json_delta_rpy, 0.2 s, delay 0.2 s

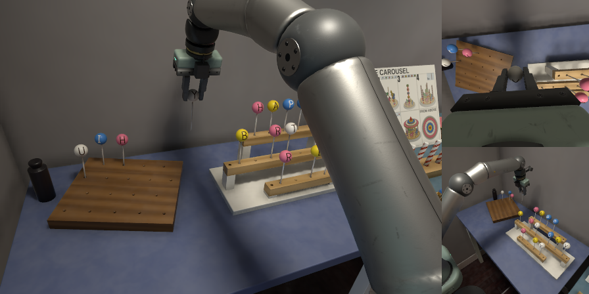R 738 50 255, 23 4 -97, -1 -100 -4, 33. Base. Camera 45 266 543, 78 -35 -52, -37 -93 6

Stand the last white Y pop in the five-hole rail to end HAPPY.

{"arm": {"position": {"x": -19.0, "y": -41.9, "z": 14.8}, "grip": 0.28}}
